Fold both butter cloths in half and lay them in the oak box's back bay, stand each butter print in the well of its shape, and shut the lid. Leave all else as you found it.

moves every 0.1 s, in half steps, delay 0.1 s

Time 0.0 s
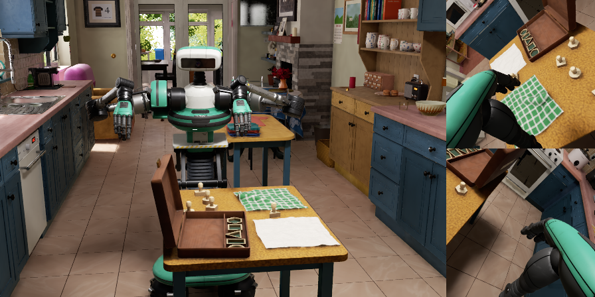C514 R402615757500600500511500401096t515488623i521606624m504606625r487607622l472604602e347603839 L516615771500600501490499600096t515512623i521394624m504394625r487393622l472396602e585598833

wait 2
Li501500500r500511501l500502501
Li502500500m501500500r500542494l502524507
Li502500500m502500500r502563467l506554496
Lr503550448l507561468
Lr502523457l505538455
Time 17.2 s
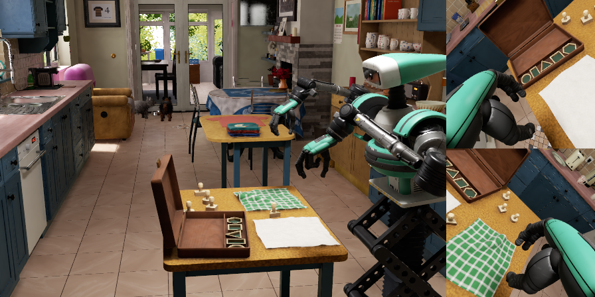C514 R563616746501600498405501468046t515516624i524577625m506577626r490541566l479539560e646585811 L575626629500600504600500501046t515483624i524423625m506423625r490460566l479461560e646602559

R485558408498504502500 L480608511506500501500
R489556409498504500500 L486610510506500503500
R491556407496506499500 L490610509506500503500e510528504
R493556408496506499500e403560462 L495608507504500501500e505526505
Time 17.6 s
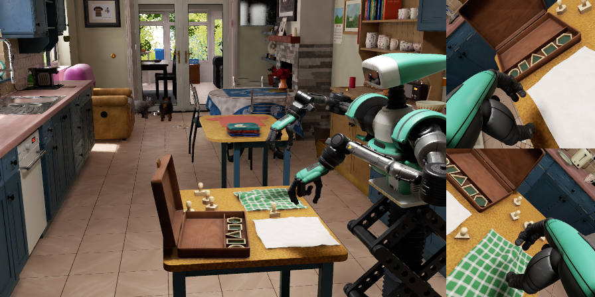C514 R560628726502600496404500471046t515516624i524577625m506577626r490541566l479539560e624596807 L571649631500600508600500501046t515483624i524423625m506423625r490460566l479461560e648608559

R497558408498504500500 L497600506
R500556411498504500500 L499578504502500500500
R502558411496504499500 L502552500
R504556412496504501500 L502524500
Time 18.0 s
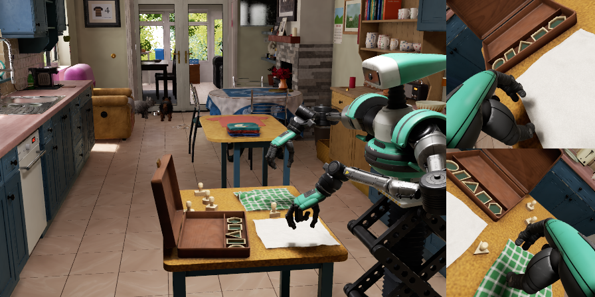C514 R560640707502600494403501475046t515516624i524577625m506577626r490541566l479539560e606609796 L570668632501599510600499501046t515483624i524423625m506423625r490460566l479461560e649613560

R507558410498504500500
R508560412498504500500
R509566418498504500500e463548431
R509574433498504500500e479542446
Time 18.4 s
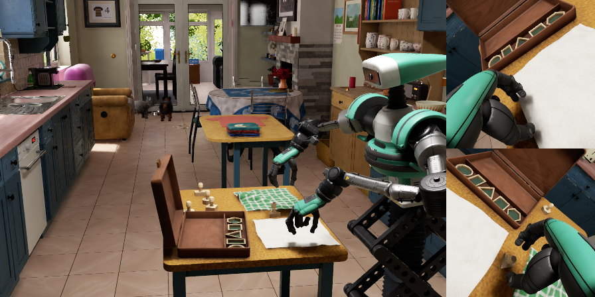C514 R561653688502600492403501477046t515516624i524577625m506577626r490541566l479539560e595621780 L570670632500599510600500501046t515483624i524423625m506423625r490460566l479461560e649614560

R506578450e492540460
R503566472498502502500e503532480
R502546490
R500522498
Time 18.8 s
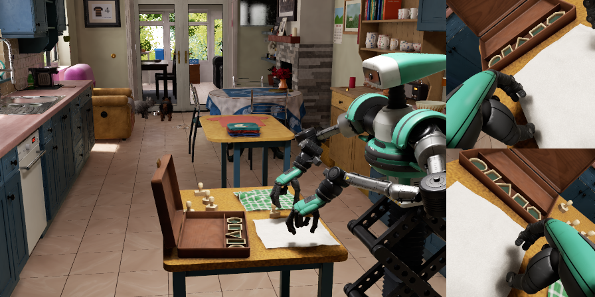C514 R562667679502600491402500479046t515516624i524577625m506577626r490541566l479539560e595627774 L570670632500599510600500501046t515483624i524423625m506423625r490460566l479461560e649614560

hold
hold
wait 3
R500498502
hold
